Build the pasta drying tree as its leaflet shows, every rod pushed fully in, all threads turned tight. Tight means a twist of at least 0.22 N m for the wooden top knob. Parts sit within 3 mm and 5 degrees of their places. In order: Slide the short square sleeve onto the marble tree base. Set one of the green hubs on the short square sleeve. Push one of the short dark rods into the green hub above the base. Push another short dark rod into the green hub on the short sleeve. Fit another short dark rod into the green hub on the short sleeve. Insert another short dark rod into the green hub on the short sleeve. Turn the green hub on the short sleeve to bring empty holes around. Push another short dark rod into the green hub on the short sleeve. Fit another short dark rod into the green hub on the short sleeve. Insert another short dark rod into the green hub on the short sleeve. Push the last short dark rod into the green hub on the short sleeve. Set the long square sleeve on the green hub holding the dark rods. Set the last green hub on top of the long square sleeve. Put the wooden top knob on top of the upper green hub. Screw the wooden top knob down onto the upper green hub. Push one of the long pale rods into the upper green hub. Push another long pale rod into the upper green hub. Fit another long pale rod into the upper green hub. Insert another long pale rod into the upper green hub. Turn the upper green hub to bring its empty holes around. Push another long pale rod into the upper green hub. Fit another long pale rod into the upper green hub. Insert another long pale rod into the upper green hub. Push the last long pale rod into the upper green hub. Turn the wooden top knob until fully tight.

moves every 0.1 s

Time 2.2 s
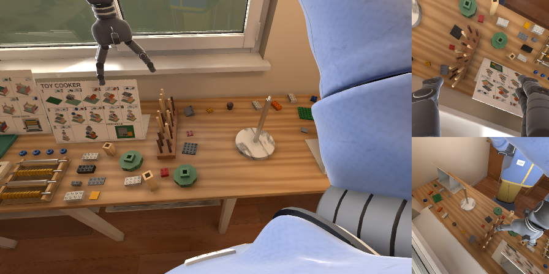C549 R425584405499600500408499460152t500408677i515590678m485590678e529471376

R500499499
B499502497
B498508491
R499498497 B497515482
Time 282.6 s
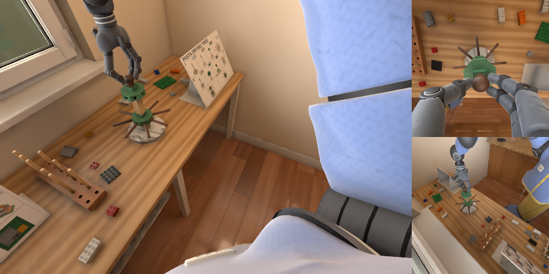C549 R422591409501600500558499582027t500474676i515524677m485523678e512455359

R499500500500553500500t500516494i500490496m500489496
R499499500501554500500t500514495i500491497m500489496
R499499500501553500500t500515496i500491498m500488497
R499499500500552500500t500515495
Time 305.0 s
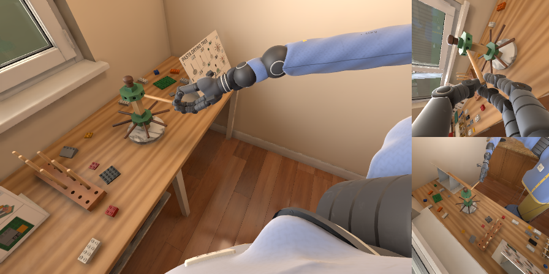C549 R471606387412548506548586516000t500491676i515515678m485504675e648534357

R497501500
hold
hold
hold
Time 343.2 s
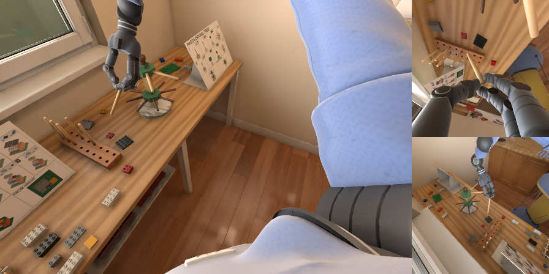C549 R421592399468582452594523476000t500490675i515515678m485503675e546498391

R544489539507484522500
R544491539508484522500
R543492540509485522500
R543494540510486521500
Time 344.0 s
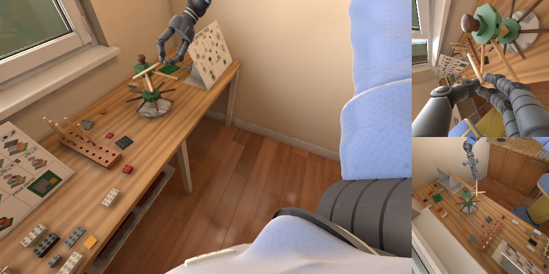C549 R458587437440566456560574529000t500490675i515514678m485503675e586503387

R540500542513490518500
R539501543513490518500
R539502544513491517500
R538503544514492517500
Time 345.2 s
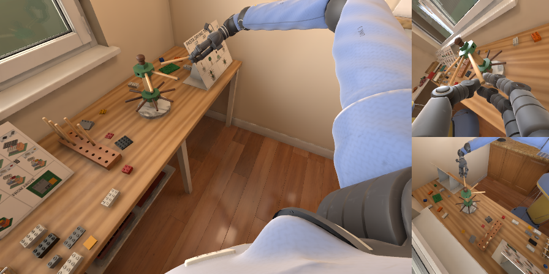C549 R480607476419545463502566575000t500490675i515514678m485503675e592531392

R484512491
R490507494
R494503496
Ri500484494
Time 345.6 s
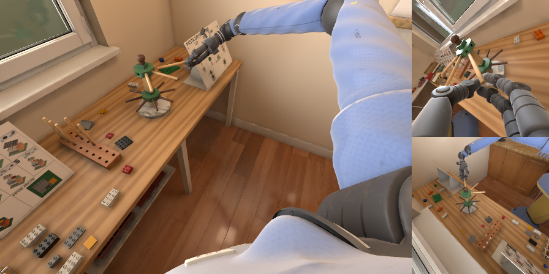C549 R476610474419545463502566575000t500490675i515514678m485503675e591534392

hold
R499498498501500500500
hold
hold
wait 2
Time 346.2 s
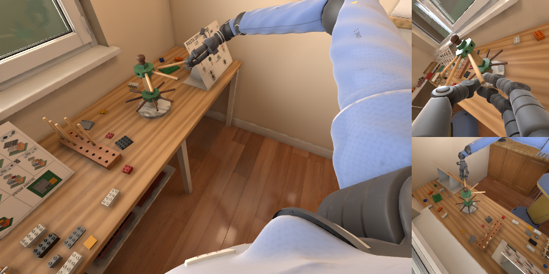C549 R476610474419545464502565576000t500490675i515514678m485503674e591533392

R497497496499501501500
R494495494499501502500
R495496495
R497497497
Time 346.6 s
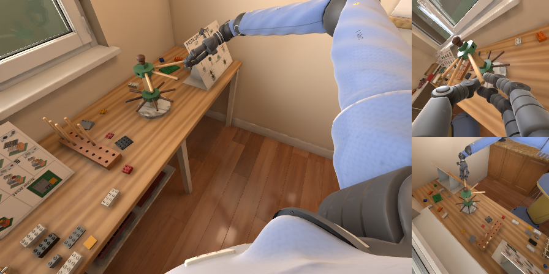C549 R474609473418544464502566575000t500490675i515514678m485503674e592534392

hold
R499498498
hold
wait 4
R499498498500500501500i500483493
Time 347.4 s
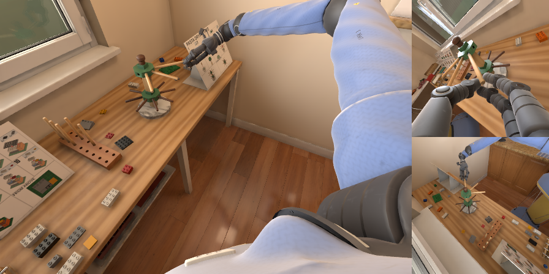C549 R474609473418544464502566575000t500490675i515514678m485503674e592534392

R497497497
R497497497
R496497497
hold
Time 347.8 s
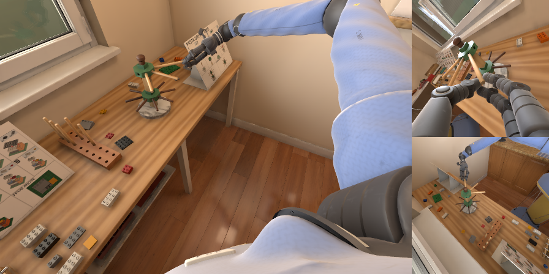C549 R473609472417543464501566575000t500490675i515514678m485503674e593535392

R497498498
R497498498
R497498497
R497498497
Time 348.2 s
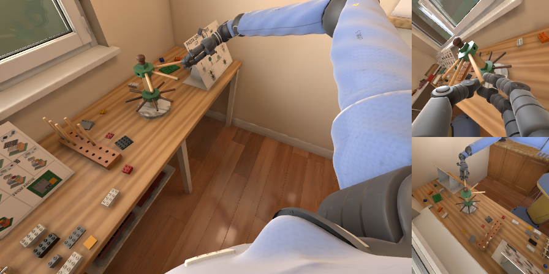C549 R472609472417543464501566575000t500490675i515514678m485503674e592535392

R497498497
R497498497
R496498497
R495498497
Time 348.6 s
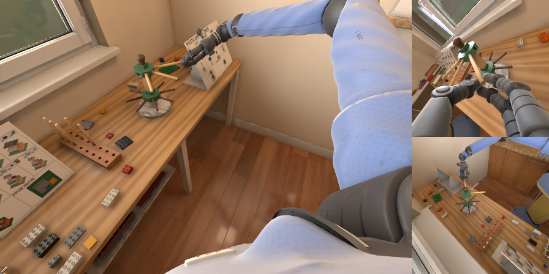C549 R471609471417543464501566575000t500490675i515514678m485503674e592535392

R495498496
R495498496
R495498497
R495498497
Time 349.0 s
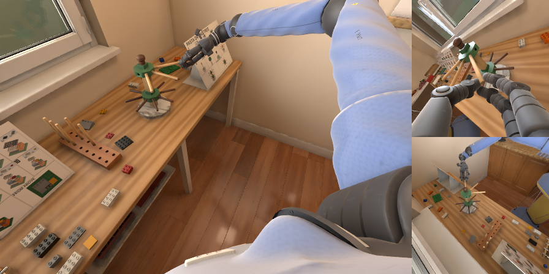C549 R469609470417543464501566575000t500490675i515514678m485503674e592534392

R495498496
R495498496
R495498497
R496499497
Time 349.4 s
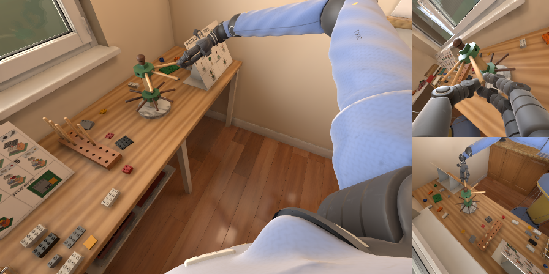C549 R467609469417543464501566575000t500490675i515514678m485502674e591534393

hold
hold
hold
Rt500505498i500491496m500498499
Rt500499500i500499500m500499500
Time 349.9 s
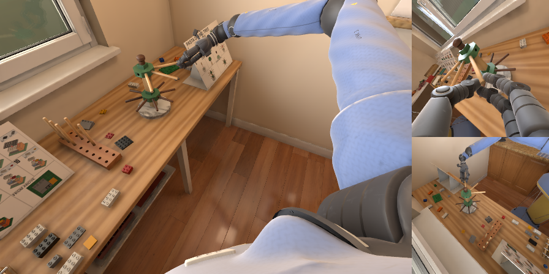C549 R467609469417543464501566575000t500490676i515514678m485503674e591534392

Rt500498500i500501500m500502500
Rt500497500i500502500m500503500
Rt500497500i500503500m500505500
Rt500493500i500506499m500510501
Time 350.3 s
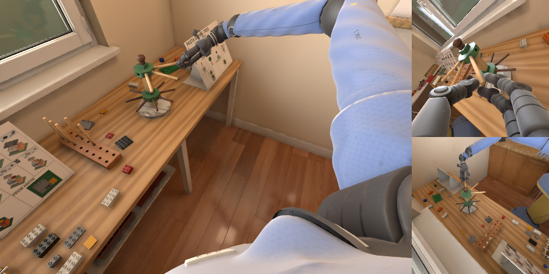C549 R466609469417543464501566575002t500486676i515517679m485505674e591534393

Rt500493500m500511502
Rt500495501i500502500m500510503
Ri500499500m500507502
hold
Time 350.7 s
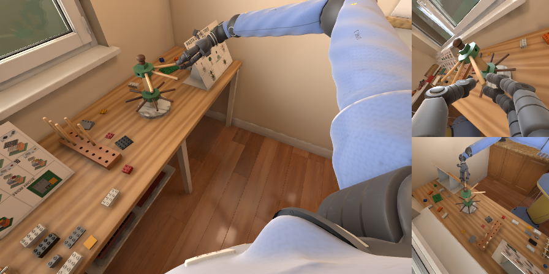C549 R466609469417543464501566575016t500480677i515521678m485517677e591535393

R502495500t500499500m500503501
R507489502
R512480503499501499500
R515471503497502497500
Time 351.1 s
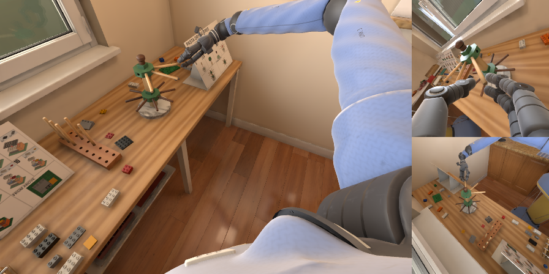C549 R470605470417543464502567575018t500479677i515520678m485519678e593532392

R505466495492503493500
R484464481486505488500
R467467470481507484500
R460472465480509482500
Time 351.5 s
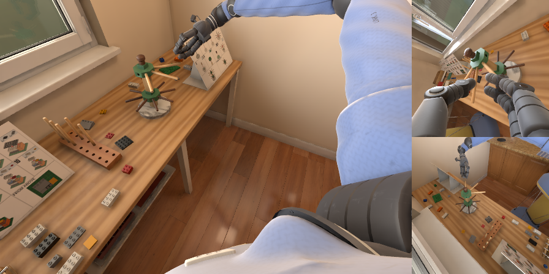C549 R465591464422548461519578559018t500479677i515520678m485519678e591521390

R459476464481510481500
R460479465481510481500
R459482465482510481500
R458485465483511481500
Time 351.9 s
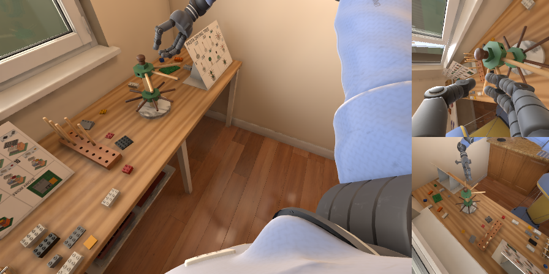C549 R447583449430558457549582530018t500479677i515520678m485519678e582512391

R458487464483511481500
R459491464483512480500
R459493464484513480500
R458496464486513480500
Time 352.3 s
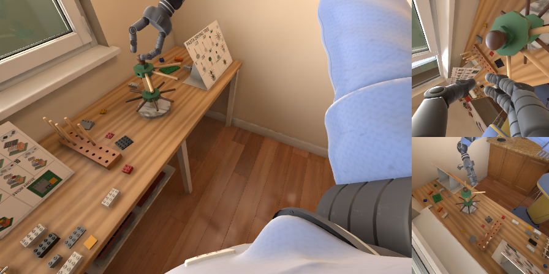C549 R429579434440565453574567498018t500479677i515520678m485519678e568507392

R459499464486514480500
R458502464487514480500
R459505464487514480500
R458507464488515479500
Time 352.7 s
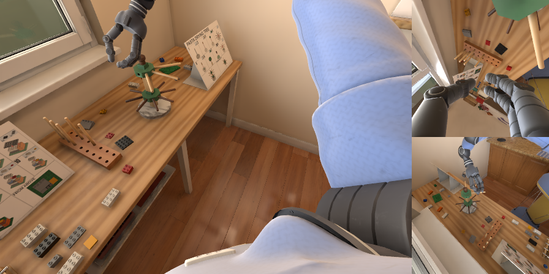C549 R412581418451572450587538469018t500479677i515520678m485519678e549506394

R458510465489516479500
R458513464490516479500
R459517464491516479500
R459518464491517479500
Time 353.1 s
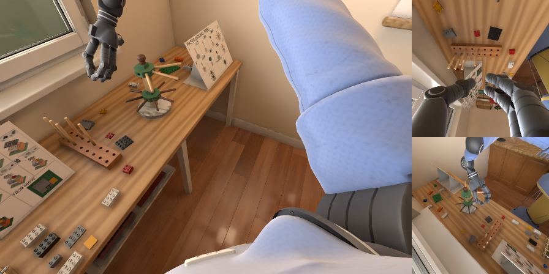C549 R394587403463578449583503445018t500479677i515520678m485519678e526508392

R459522464492517479500
R459524465494517479500
R462527466495516480500
R466529470496515483500
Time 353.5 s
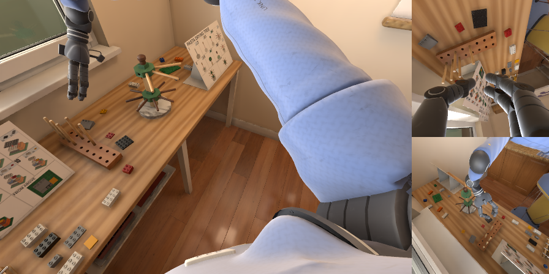C549 R377598389475582448562472427018t500479677i515520678m485519678e501514387

R474529477497512487500
R483530484498507491500
R491527491499504495500
R496521496
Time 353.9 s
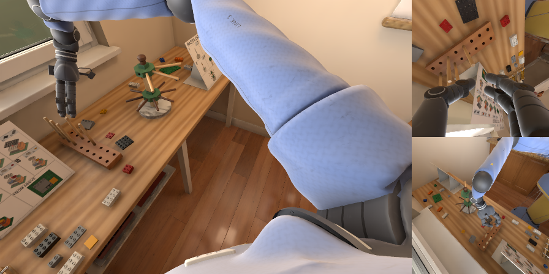C549 R369612382481583447548460421018t500479677i515520678m485519678e488523384

R499513498
R500508498
R500504498
hold
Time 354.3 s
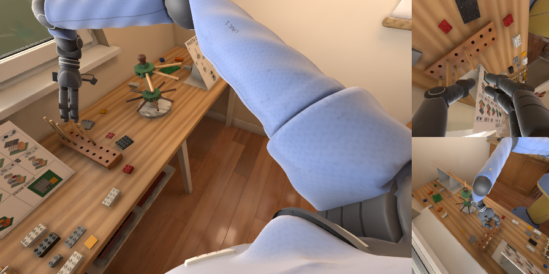C549 R369616381481583447547461421018t500479677i515520678m485519678e488526384

hold
hold
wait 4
R500505499
R500511499
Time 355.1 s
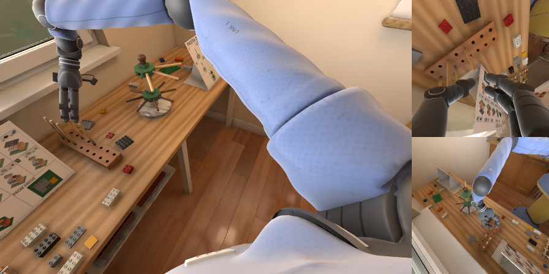C549 R369617382481583447547461421018t500479677i515520678m485519678e488526384

R500516499
R500518499
R500516498
R499511498
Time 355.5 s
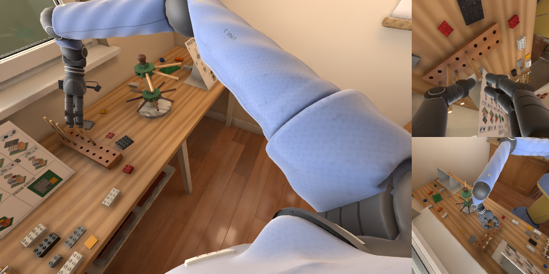C549 R369625382481583447547461421018t500479677i515520678m485519678e488531385

R499506499
R500503499
hold
hold
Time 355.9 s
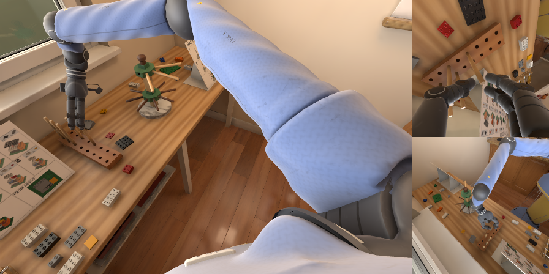C549 R369627382481583447547461421018t500479677i515520678m485519678e488532385

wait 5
Rt500505500i500495500m500495500
hold
Rt500505500i500495500m500495500
Rt500505500i500495500m500495500
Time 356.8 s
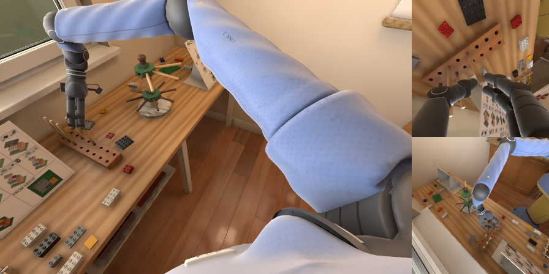C549 R369627382481583447547461421009t500483677i515515678m485515678e488532385

Rt500505500i500495500m500495500
Rt500505500i500499500m500495500
Rt500499500m500495500
Rt500503498i500496498m500498499
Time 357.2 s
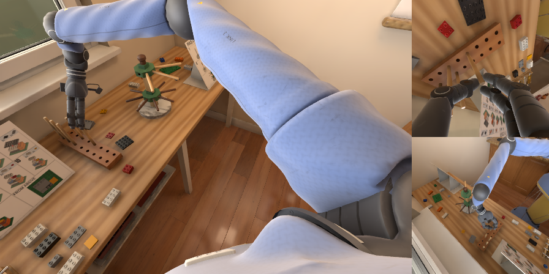C549 R369627382481583447547461421003t500486677i515515679m485509678e488532385

Rt500509496i500490497m500495498
Rt500515493i500487495m500492495
Rt500515493i500486495m500492496
Ri500485494m500494497
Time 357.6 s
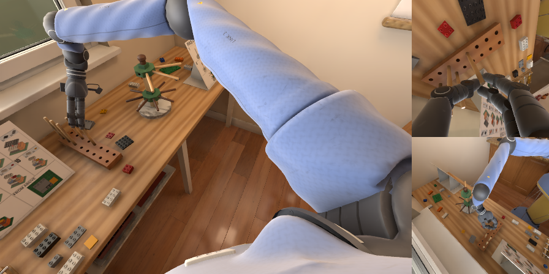C549 R369627382481583447547461421000t500490675i515514679m485503675e488532385

Rt500512495
Ri500484493
hold
R500495498
R500487498
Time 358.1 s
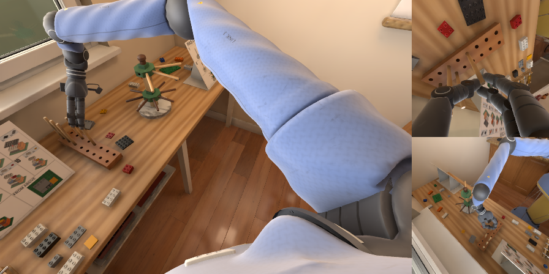C549 R369626382481583447547461421000t500490675i515514679m485503675e488532385

R500475499501500500500
R500464499
R503457499505501498500
R509455500513502496500
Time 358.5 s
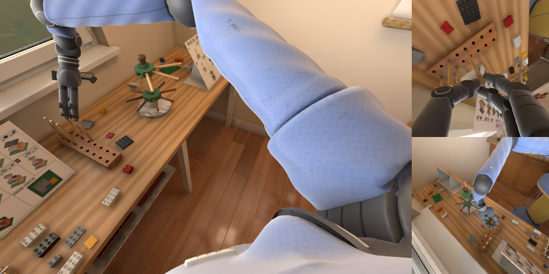C549 R369615382481584449547462420000t500490675i515514679m485503675e490523384

R514462502520502494500e508447490
R518478503525503492500e505444485
R519491503527504492500e501453484
R519496503528504492500
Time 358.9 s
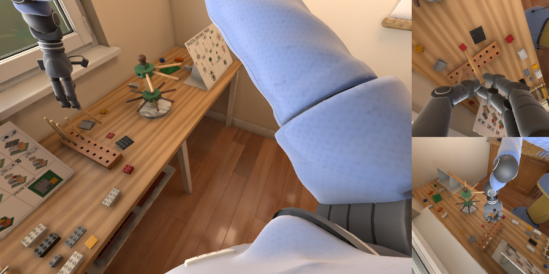C549 R377602384489598484540489409000t500490675i515514679m485503675e494500380

R520497504529504492500
R519497504529504493500e484467476
R519497503529504493500e476459464
R519497503529503493500e466454452
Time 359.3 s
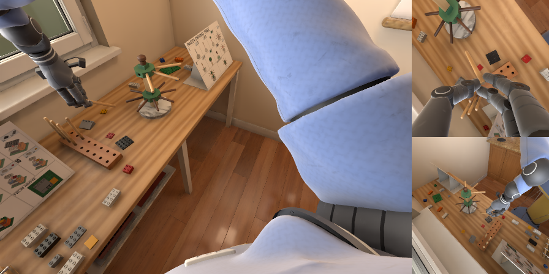C549 R386601388499596526535525410000t500490675i515514679m485503675e489483369

R519498503529504493500e459462448
R519498504529504493500e455478452
R519500504528504493500e454494458
R519501505527504494500t500511496i500483493e453504462
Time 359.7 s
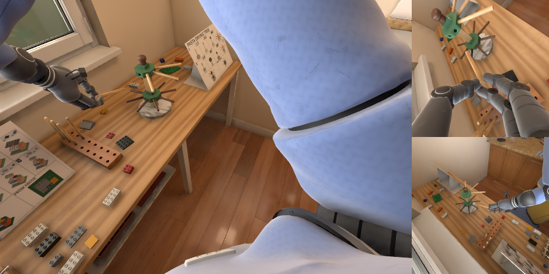C549 R395601391510577563534557425000t500490675i515514679m485503675e472471349

R517505509523503495500e458512470
R515510514518502496500
R514515516512501497500
R510514515
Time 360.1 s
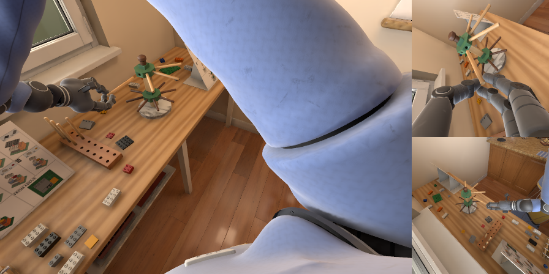C549 R402604398515557581535573442000t500490676i515514679m485503675e459476341

R506510510502501499500
R503505505
R501502501
hold
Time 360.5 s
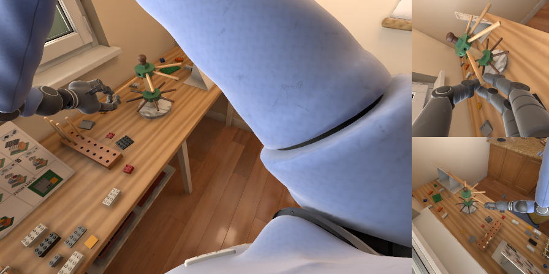C549 R403608401517555582535574443000t500490676i515514679m485503675e458479342

hold
hold
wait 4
R501500504502500499500e498508505
R502501507504500499500i500482492e496514507
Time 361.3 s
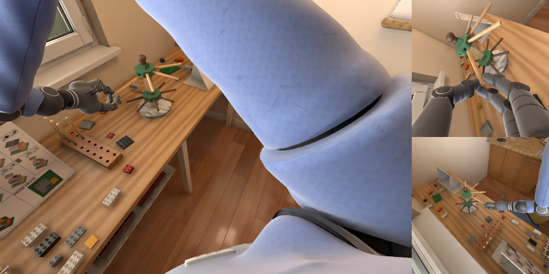C549 R404608402517554582536574444000t500490676i515514679m485503675e458480343

R501502506504500499500e496512505
R501500504
hold
hold
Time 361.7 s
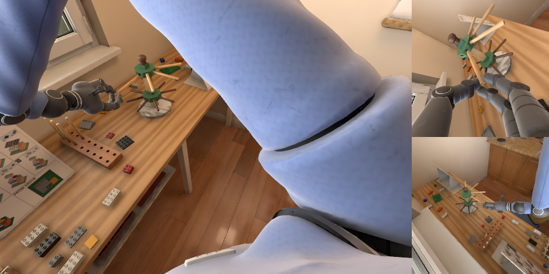C549 R404609404517551584537576446000t500490676i515514679m485503675e457483343

R500499499
hold
hold
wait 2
R500499499501500499500
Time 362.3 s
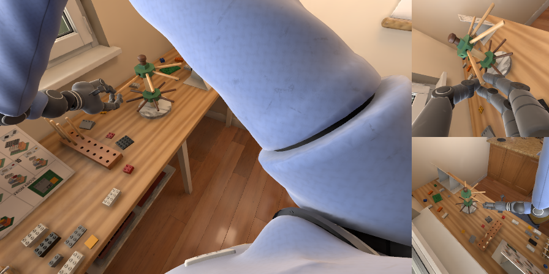C549 R404609404517551584537576446000t500490676i515514679m485503675e457483344

R501499501501499499500
R501499503501499500500
R502498503
R501499502
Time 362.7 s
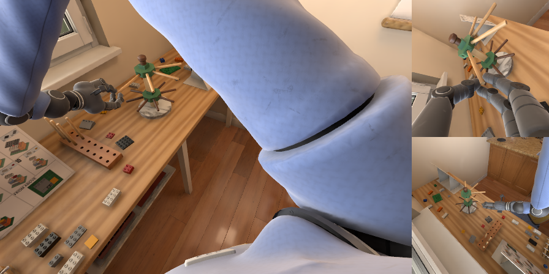C549 R404609406517550585538576447000t500490676i515514679m485502675e457483344

R501499501
R501499501
R501498501
R501498501
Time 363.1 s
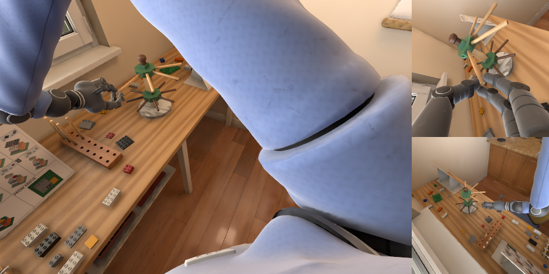C549 R405609407517550585537576448000t500490676i515514679m485502675e457483344

R501499501
R501499502
R502499503
R502498504
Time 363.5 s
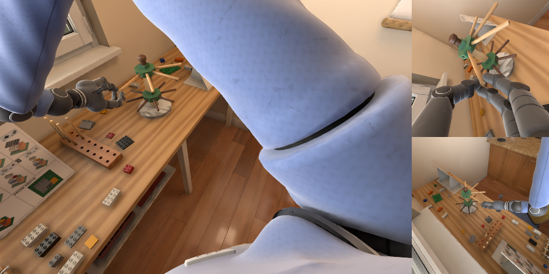C549 R405609408517550585537576448000t500490676i515514679m485502675e458483345

R502498504
R502499503
R503499503
R503498504
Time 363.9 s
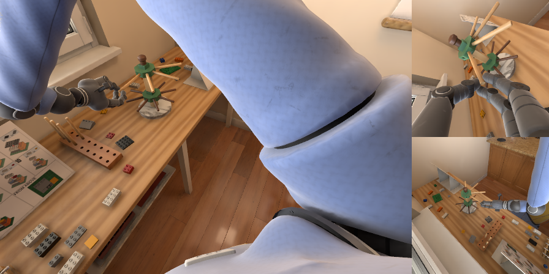C549 R406609410517550585538576448000t500490676i515514679m485502675e459483346

R502498504
R502499503
R502499503
R501499503t500510495i500482491
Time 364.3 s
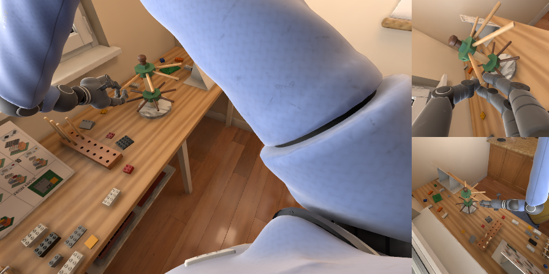C549 R407609412517550585537576447000t500490676i515514678m485502675e460483347

hold
R500498499
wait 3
R500499499
hold
Rt500507497i500488495m500498499
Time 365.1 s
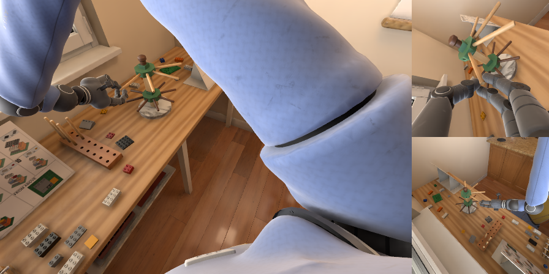C549 R407609412517550585538576448000t500489676i515513678m485502674e460483347

Rt500502499i500497499m500499500
Rt500499500i500501500m500501500
Rt500498500i500502500m500503500
Rt500496500i500503500m500504500
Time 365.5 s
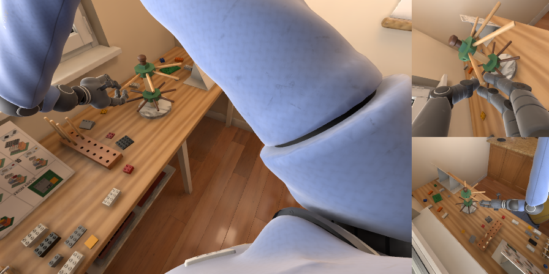C549 R407609412517550585538576448000t500487676i515516678m485504675e460483347

Rt500494500i500504500m500508501
Rt500492500i500506499m500512502
Rt500494500i500503499m500511502
Ri500501500m500508502
